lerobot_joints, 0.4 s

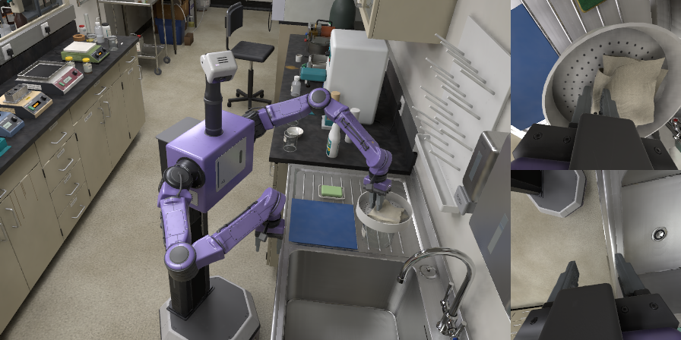R joints 66 50 116 128 -50 -131 6, 388 -150 147, 0 0 -100, 91 42 0, 61. L joints 122 35 40 77 -38 -70 123, 630 279 154, 17 -4 -99, 97 -20 17, 18. Torso joints 828. Base. Camera 866 -1101 1233, -41 71 -58, 85 52 4
{"right_j1.pos": 66.0, "right_j2.pos": 50.4, "right_j3.pos": 115.8, "right_j4.pos": 127.6, "right_j5.pos": -50.0, "right_j6.pos": -131.4, "right_j7.pos": 6.0, "right_grip.pos": 65, "left_j1.pos": 122.1, "left_j2.pos": 34.5, "left_j3.pos": 39.6, "left_j4.pos": 76.9, "left_j5.pos": -38.4, "left_j6.pos": -70.4, "left_j7.pos": 122.9, "left_grip.pos": 19, "t1.pos": 827.6, "forward.pos": 0.0, "left.pos": 0.0, "turn_left.pos": 0.0}

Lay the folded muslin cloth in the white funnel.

{"right_j1.pos": 66.2, "right_j2.pos": 50.4, "right_j3.pos": 115.7, "right_j4.pos": 127.7, "right_j5.pos": -49.8, "right_j6.pos": -131.5, "right_j7.pos": 6.1, "right_grip.pos": 65, "left_j1.pos": 126.0, "left_j2.pos": 34.4, "left_j3.pos": 39.4, "left_j4.pos": 76.9, "left_j5.pos": -31.3, "left_j6.pos": -82.0, "left_j7.pos": 125.7, "left_grip.pos": 36, "t1.pos": 826.7, "forward.pos": 0.1, "left.pos": 0.0, "turn_left.pos": 0.0}
